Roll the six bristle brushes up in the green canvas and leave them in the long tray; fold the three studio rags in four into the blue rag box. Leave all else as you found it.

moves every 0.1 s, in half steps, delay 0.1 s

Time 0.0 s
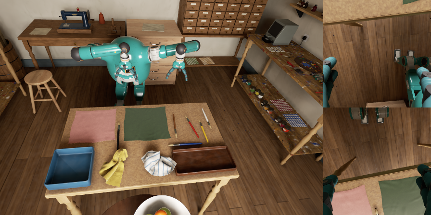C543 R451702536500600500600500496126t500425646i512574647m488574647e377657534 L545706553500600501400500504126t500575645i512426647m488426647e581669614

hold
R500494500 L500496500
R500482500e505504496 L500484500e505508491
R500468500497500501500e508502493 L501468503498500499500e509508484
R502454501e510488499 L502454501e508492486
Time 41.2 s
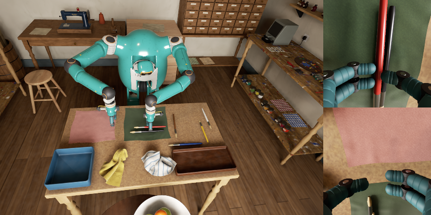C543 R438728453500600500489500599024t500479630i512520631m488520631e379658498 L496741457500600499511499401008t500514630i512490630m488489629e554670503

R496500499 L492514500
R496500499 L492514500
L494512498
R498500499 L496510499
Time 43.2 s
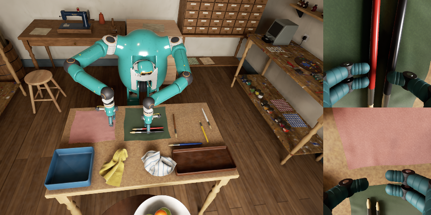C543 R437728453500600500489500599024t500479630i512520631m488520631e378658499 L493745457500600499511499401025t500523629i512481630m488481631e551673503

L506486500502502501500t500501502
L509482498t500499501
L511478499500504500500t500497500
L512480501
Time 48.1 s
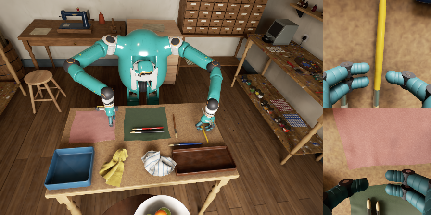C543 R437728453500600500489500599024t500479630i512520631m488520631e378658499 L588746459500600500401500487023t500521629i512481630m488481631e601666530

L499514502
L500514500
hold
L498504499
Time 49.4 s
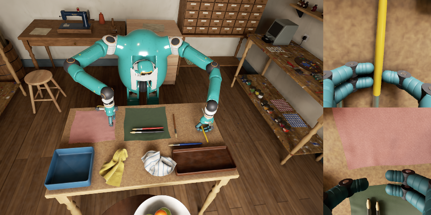C543 R436728453500600500489500599024t500479630i512520631m488520631e378658499 L588749459500600499401500487011t500516630i512488631m488487631e600668530

hold
Lt500496499i500502500m500501500
Lm500502500
hold
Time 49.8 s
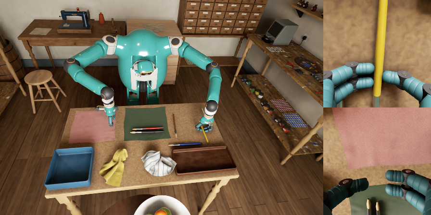C543 R436728453500600500489500599024t500479630i512520631m488520631e378658499 L588749459500600500401500487011t500515629i512488630m488488630e600668530

hold
Li500502499
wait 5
L498498501
L498494501
L500486500
L500482500
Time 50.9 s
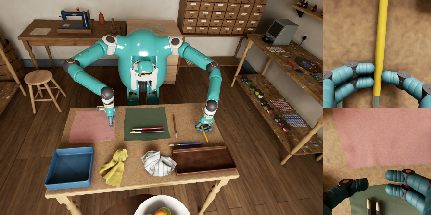C543 R437728453500600500489500599024t500479630i512520631m488520631e378658499 L588748459500600500401500487009t500514629i512488630m488488630e600667530

L500482500t500498499i500503499m500502499
L500482500
L500484500
L500486500
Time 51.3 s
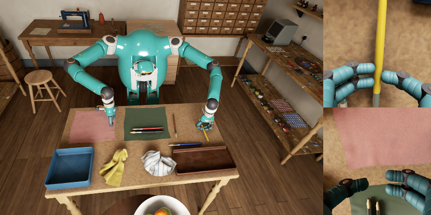C543 R437728453500600500489500599024t500479630i512520631m488520631e378658499 L588745459500600500401500487008t500514629i512489630m488489630e601665531

L496488499500498500500t500497499m500502499
L492488500500494500500
L483490501500486500500
L475490501502480501500
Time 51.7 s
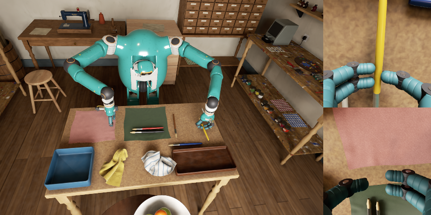C543 R437728453500600500489500599024t500479630i512520631m488520631e378658499 L587742459500600500401500485008t500514629i512489630m488489630e601664531

L468490501502474501500
L462492502500470500500
L456492500500466500500
L452492501502464501500e493490488
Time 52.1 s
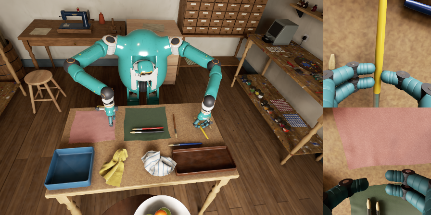C543 R437728453500600500489500599024t500479630i512520631m488520631e378658499 L581740460500600500406500467008t500514629i512489630m488489630e601663530

L450492500502462501500e491490487
L449494502500462500500
L448492500499462502500
L446498501501464502500
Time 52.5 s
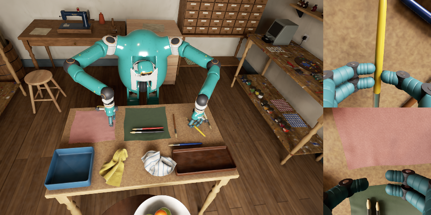C543 R437728453500600500489500599024t500479630i512520631m488520631e378658498 L570738460500600500419500442008t500514629i512489630m488489630e599662527

L446498499502466501500
L447498497500468500500
L447500497500472500500
L446500499500474500500
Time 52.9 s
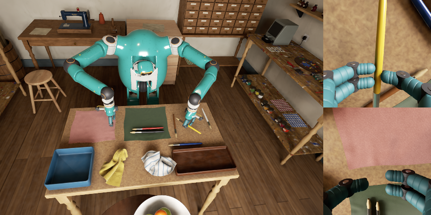C543 R436728453500600500489500599024t500479630i512520631m488520631e378658498 L557737460500600500438500421008t500514629i512489630m488489630e594663522

L438500499502474501500
L432502497502472501500
L429502494500472500500
L427502494500472500500
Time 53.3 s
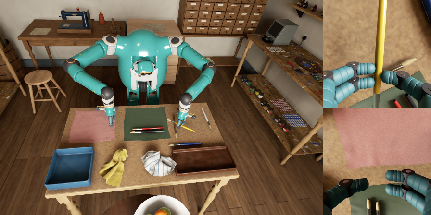C543 R437728453500600500489500599024t500479630i512520631m488520631e378658498 L545738460500600500453500412008t500514629i512489630m488489630e589664518

L424502495499472502500
L423502494499472502500
L421502494500474500500
L423504494502474501500
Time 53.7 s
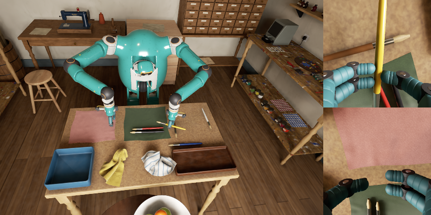C543 R437728453500600500489500599024t500479630i512520631m488520631e378658498 L527738458500600499475499403008t500514629i512489630m488489630e577666511

L424506495502476501500
L429504494500478500500
L433504495500478500500
L437504496500480500500
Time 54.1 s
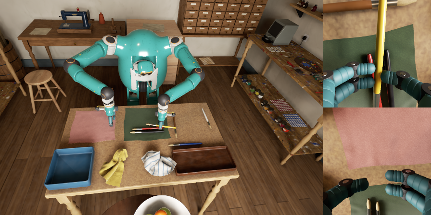C543 R437728453500600500489500599024t500479630i512520631m488520631e378658498 L513739458500600500490500400008t500514629i512489630m488489630e568668507

L443504496500484500500
L451504496499486502500
L463506498499488502500
L471506498500490500500
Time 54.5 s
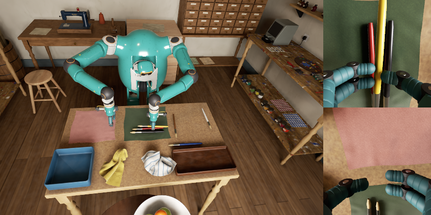C543 R436728453500600500489500599024t500479630i512520631m488520631e378658498 L500740457500600500503500400008t500514629i512489630m488489630e558669504

L478508498500494500500
L482512499500496500500
L488514499500496500500
L490516499500496500500t500498499i500504498
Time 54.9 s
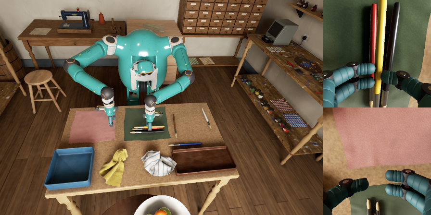C543 R437728453500600500489500599024t500479630i512520631m488520631e378658498 L495741457500600500509500400008t500514629i512489630m488489630e553671503

L492514500
L492512500
hold
hold
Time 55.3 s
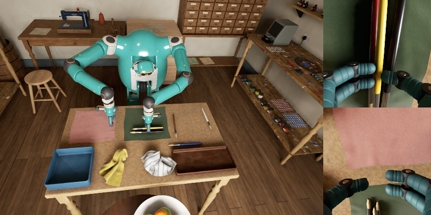C543 R437728453500600500489500599024t500479630i512520631m488520631e378658498 L493744456500600500511500401008t500514630i512489630m488489630e551672503

L500500500500498500500
hold
hold
L501500498
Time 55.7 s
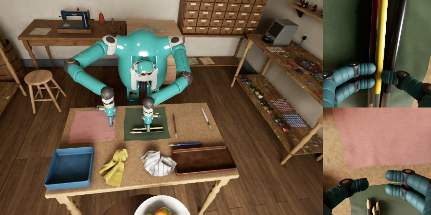C543 R437728453500600500489500599024t500479630i512520631m488520631e378658499 L493745456500600500512500401008t500514630i512490630m488489630e550672503

L501502496
L502502494
L502504494t500498499i500502499m500501500
L499502496t500499500i500501500
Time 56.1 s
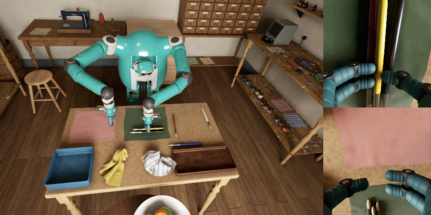C543 R437728453500600500489500599024t500479630i512520631m488520631e378658499 L493745456500600500512500401008t500514630i512490630m488489630e550673503

Lt500501500i500499500m500499500
L500500500t500503500i500498500m500498500
Lt500504500i500496500m500496500
Lt500505501i500495500m500495500
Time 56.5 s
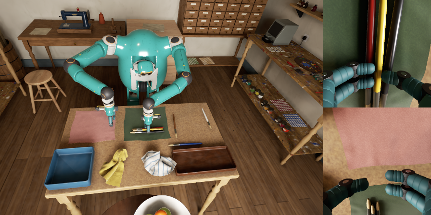C543 R436728453500600500489500599024t500479630i512520631m488520631e378658499 L493745455500600500512500401010t500515629i512488630m488488630e550673503

Lt500508500i500492500m500492500
Lt500508500
Lt500507500
hold
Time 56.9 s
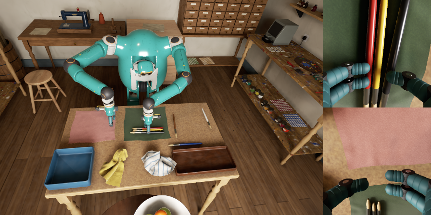C543 R437728453500600500489500599024t500479630i512520631m488520631e378658499 L493745455500600500512500401025t500523629i512481630m488481630e550673503

hold
Lt500501501
Lt500500501
Lt500499501
hold
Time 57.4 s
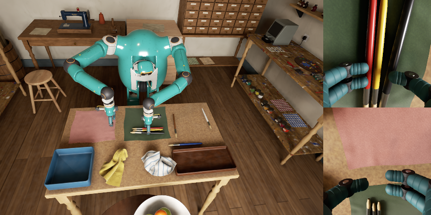C543 R437728453500600500489500599024t500479630i512520631m488520631e378658498 L493745455500600500512500401028t500525630i512480630m488480630e550673503

Lt500498500
hold
hold
L500500500t500499500
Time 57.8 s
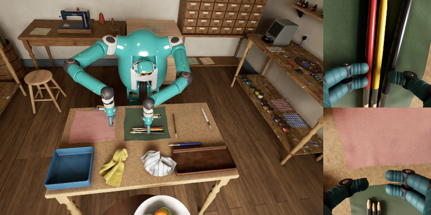C543 R437728453500600500489500599024t500479630i512520631m488520631e378658498 L493745455500600500512500401027t500523629i512480630m488480630e550673503

L502494501
L502486501500498500500t500499500
L504480501500494500500t500498500
L506478502500494500500t500499500
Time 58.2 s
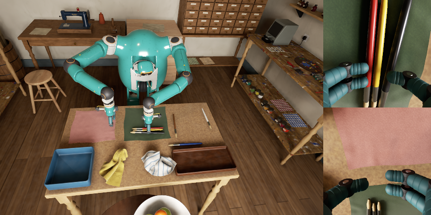C543 R437728453500600500489500599024t500479630i512520631m488520631e378658498 L493743455500600500513500401026t500522629i512480630m488480630e550672502

L506482502500494500500
L506486502500492500500
L510492503500488500500
L515496504500486500500
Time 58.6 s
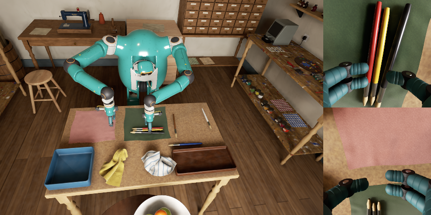C543 R437728453500600500489500599024t500479630i512520631m488520631e378658499 L495740456500600499519499402025t500521629i512480630m488480630e552670502

L521498506502482501500
L527498508502480501500
L533498509500476500500
L537498510500472500500
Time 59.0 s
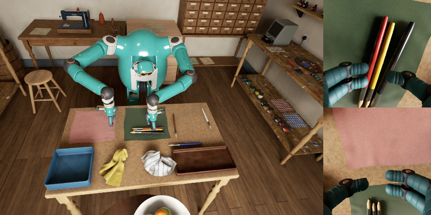C543 R437728453500600500489500599024t500479630i512520631m488520631e378658499 L500739457500600500532500405025t500521629i512480630m488480630e557669503

L539498509500468500500
L543498510500466500500
L544500513502464501500
L546500513502464501500
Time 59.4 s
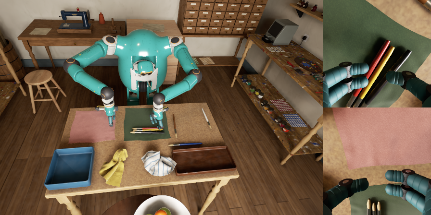C543 R436728453500600500489500599024t500479630i512520631m488520631e378658499 L508739459500600499554500416025t500521629i512480630m488480630e566669506

L548498514501464498500
L549498512501462498500
L548500514502462501500
L546500513502462501500
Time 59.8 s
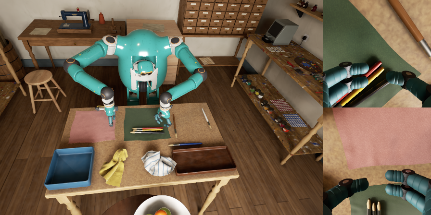C543 R436728453500600500489500599024t500479630i512520631m488520631e378658499 L520739462500600500578500437025t500521629i512480630m488480630e577669511

L544500513500464500500
L541500510500466500500
L539500509500466500500
L535500510500468500500
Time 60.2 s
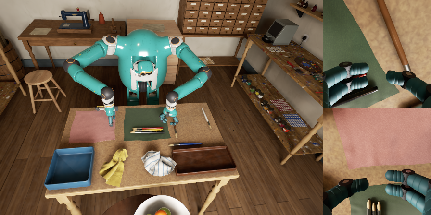C543 R437728453500600500489500599024t500479630i512520631m488520631e378658499 L529738465500600500592500460025t500521629i512480630m488480630e584669515

L528500510500472500500
L523500507502474501500
L519502506502476501500
L517506505500478500500
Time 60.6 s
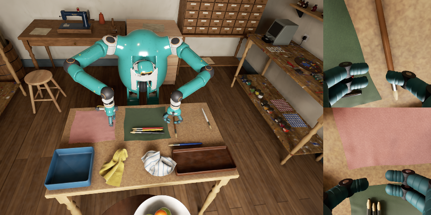C543 R437728453500600500489500599024t500479630i512520631m488520631e378658499 L534738466500600500597500477025t500521629i512480630m488480630e587669518

L515510506500478500500
L515514506500478500500
L513514504500480500500
L512516503500484500500e505500506
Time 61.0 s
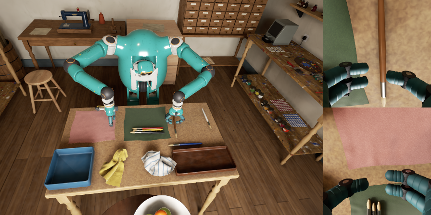C543 R437728453500600500489500599024t500479630i512520631m488520631e378658499 L538741467500600500600500493025t500521629i512480630m488480630e590670520

L510514503500486500500
L506508502500490500500
L503506503501494498500
hold
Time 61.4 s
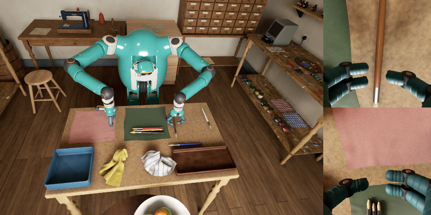C543 R437728453500600500489500599024t500479630i512520631m488520631e378658499 L539743468500600500600500503025t500521629i512480630m488480630e591670521

L500500500500500500500
hold
L500502500
L501506498
L501512498
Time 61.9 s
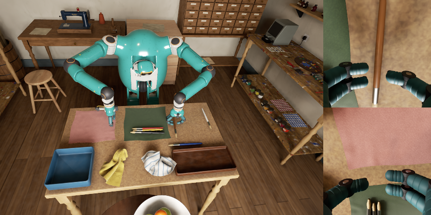C543 R437728453500600500489500599024t500479630i512520631m488520631e378658499 L539744468500600500600500503025t500521629i512480630m488480630e591670521

L501514496
L501514496
L503514497
L503514497
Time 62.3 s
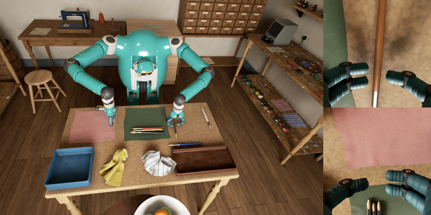C543 R437728453500600500489500599024t500479630i512520631m488520631e378658499 L540747467500600500600500503025t500521629i512480630m488480630e590672521

L504514495
L501514496
L501508498
hold
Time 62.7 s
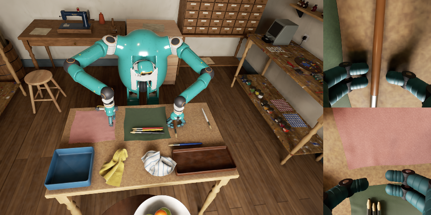C543 R437728453500600500489500599024t500479630i512520631m488520631e378658499 L540749466500600500600500503025t500521629i512480630m488480630e589673521

Lt500497500i500504500m500504500
Lt500496500
Li500504500m500505500
Lt500497501i500504501m500505501
Lt500497501i500504501
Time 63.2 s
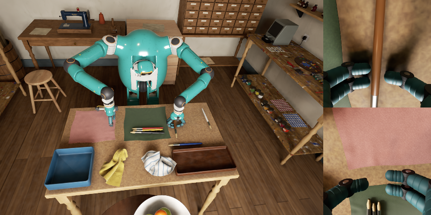C543 R436728453500600500489500599024t500479630i512520631m488520631e378658499 L540749466500600500600500503017t500518629i512484630m488484630e589673521

Li500504501m500505501
Lt500497500i500505500m500505500
Lt500501499i500501499m500501499
Lt500498498i500501498m500501498
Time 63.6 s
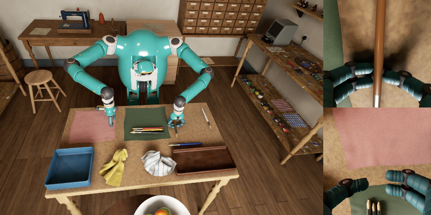C543 R436728453500600500489500599024t500479630i512520631m488520631e378658499 L540749466500600499600500503013t500516630i512487631m488487631e589673521

Li500501498m500501498
Lt500497499i500502499m500502499
hold
hold
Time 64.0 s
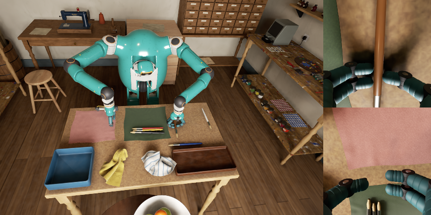C543 R437728453500600500489500599024t500479630i512520631m488520631e378658499 L540749466500600500600500503012t500516629i512487630m488487630e589673521

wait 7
L500498500
L500492500
L500484500
L500480500
L500482500m500502499
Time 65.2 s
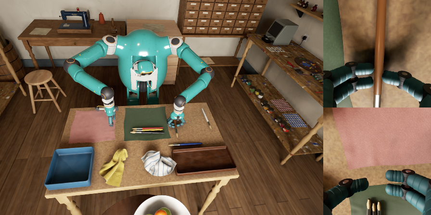C543 R437728453500600500489500599024t500479630i512520631m488520631e378658499 L540748466500600500600500503011t500516629i512487630m488488630e590672521

L500482500i500502500
L501484498t500497499
L500486500m500502500
L498490499500504500500i500503499
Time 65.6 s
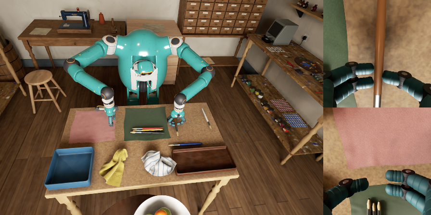C543 R437728453500600500489500599024t500479630i512520631m488520631e378658499 L540744466500600500600500503011t500516629i512487630m488488630e590670521

L494492498500508500500m500503500
L488492499500512500500m500503499
L484492499500518500500t500497499
L481494501500524500500
